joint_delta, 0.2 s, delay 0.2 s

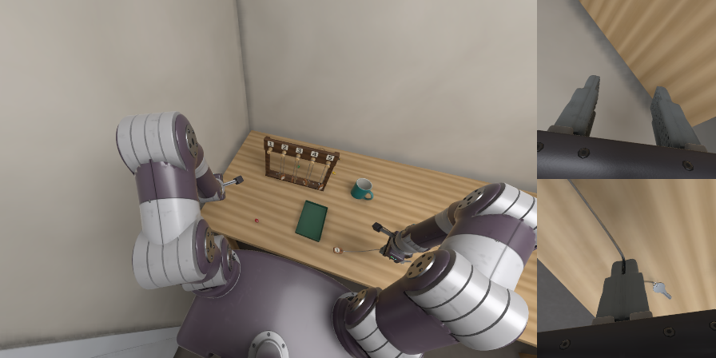R joints 31 24 45 102 -2 2 79, 349 -361 879, 12 -7 -99, 94 -30 13, 2. L joints 27 -7 46 129 1 -28 89, 361 347 1019, 56 30 -77, -68 -36 -64, 57. Torso joints 768. Camera 12 22 1635, 57 19 -80, 31 -95 0

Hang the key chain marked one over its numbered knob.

R498297461646501502464498 L500500500500498501501500
